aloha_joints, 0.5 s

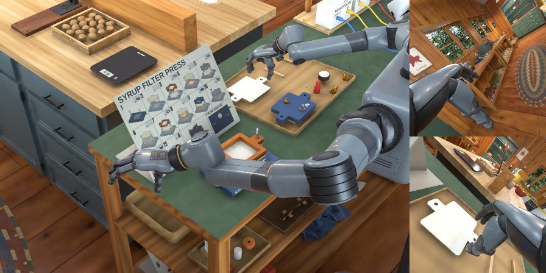R joints 38 65 -52 96 39 -47 49, 683 -327 71, 9 -1 -100, 100 3 9, 61, tips 17 8 124, 27 85 125, 6 85 125, -13 40 67. L joints 69 123 -96 125 13 -39 106, 546 511 269, 38 25 -89, -77 -46 -45, 96, tips 17 13 122, 29 -106 123, 6 -107 125, -18 -107 121. Torso joints 707. Base. Camera -220 1238 1294, 46 -61 -65, -81 -58 -3
[1.206, 2.142, -1.676, 2.183, 0.232, -0.683, 1.848, 1.00, 0.017, 0.013, 0.122, 0.029, -0.106, 0.123, 0.006, -0.107, 0.125, -0.018, -0.107, 0.121, 0.665, 1.140, -0.900, 1.679, 0.683, -0.817, 0.853, 0.63, 0.017, 0.008, 0.124, 0.027, 0.085, 0.125, 0.006, 0.085, 0.125, -0.013, 0.040, 0.067, 0.707, 0.000, 0.000, 0.000]

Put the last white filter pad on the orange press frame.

[1.206, 2.143, -1.676, 2.183, 0.232, -0.682, 1.847, 1.00, 0.017, 0.013, 0.122, 0.029, -0.106, 0.124, 0.006, -0.107, 0.125, -0.018, -0.107, 0.121, 0.740, 1.093, -0.921, 1.547, 0.803, -0.890, 0.808, 0.63, 0.016, 0.008, 0.124, 0.027, 0.085, 0.125, 0.006, 0.085, 0.125, -0.013, 0.040, 0.067, 0.707, 0.000, 0.000, 0.000]
